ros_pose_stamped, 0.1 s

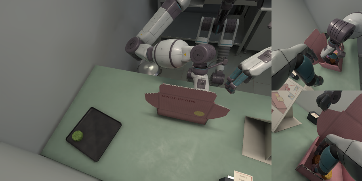R 661 -62 923, -1 0 -100, 99 12 -1, 40, tips 21 23 153, 30 79 154, 5 89 155. L 632 61 1091, 9 -10 -99, -70 70 -14, 70, tips 21 -13 153, 30 -103 154, 6 -103 154. Base. Camera 1103 -133 1654, -49 -30 -82, -33 93 -14
right_pose: {position: {x: 0.6606, y: -0.0624, z: 0.9228}, orientation: {x: -0.663, y: -0.748, z: 0.003, w: 0.003}}
right_gripper: {position: 0.0403}
right_thumb: {thumb_x: 0.0208, thumb_y: 0.0232, thumb_z: 0.1528}
right_index: {index_x: 0.0296, index_y: 0.0793, index_z: 0.1541}
right_middle: {middle_x: 0.0054, middle_y: 0.0885, middle_z: 0.1549}
left_pose: {position: {x: 0.6318, y: 0.0606, z: 1.0911}, orientation: {x: -0.381, y: 0.922, z: -0.063, w: 0.025}}
left_gripper: {position: 0.0700}
left_thumb: {thumb_x: 0.0213, thumb_y: -0.0129, thumb_z: 0.1531}
left_index: {index_x: 0.0302, index_y: -0.1032, index_z: 0.1543}
left_middle: {middle_x: 0.0060, middle_y: -0.1033, middle_z: 0.1541}
base: {forward: 0.0000, left: 0.0000, turn_left: 0.000}

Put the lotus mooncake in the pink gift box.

right_pose: {position: {x: 0.6604, y: -0.0634, z: 0.9128}, orientation: {x: -0.663, y: -0.748, z: 0.002, w: 0.003}}
right_gripper: {position: 0.0266}
right_thumb: {thumb_x: 0.0218, thumb_y: 0.0233, thumb_z: 0.1528}
right_index: {index_x: 0.0296, index_y: 0.0783, index_z: 0.1540}
right_middle: {middle_x: 0.0054, middle_y: 0.0875, middle_z: 0.1549}
left_pose: {position: {x: 0.6317, y: 0.0605, z: 1.0912}, orientation: {x: -0.381, y: 0.922, z: -0.063, w: 0.025}}
left_gripper: {position: 0.0701}
left_thumb: {thumb_x: 0.0214, thumb_y: -0.0132, thumb_z: 0.1531}
left_index: {index_x: 0.0301, index_y: -0.1034, index_z: 0.1543}
left_middle: {middle_x: 0.0060, middle_y: -0.1035, middle_z: 0.1541}
base: {forward: 0.0001, left: 0.0000, turn_left: 0.000}
